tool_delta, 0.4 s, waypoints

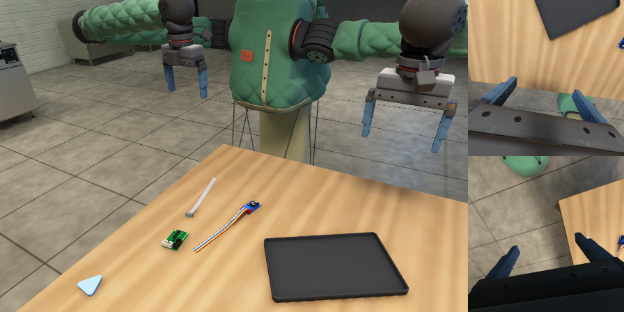R -144 270 829, 0 100 0, 82 0 -57, 110. L 303 278 515, 0 100 0, -82 0 57, 110. Camera 456, -2 51 86, 100 4 0

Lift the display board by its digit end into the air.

R500500500 L510517507500500502484
